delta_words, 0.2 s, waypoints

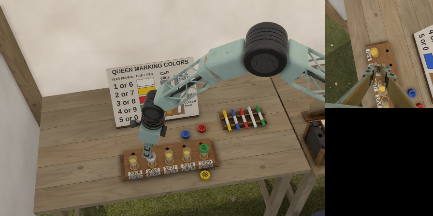R -149 1408 914, -17 98 4, 22 0 98, 14. Base. Camera 1540, -5 77 64, 100 6 0

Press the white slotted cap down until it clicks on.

R up 1 open 40 B500500500
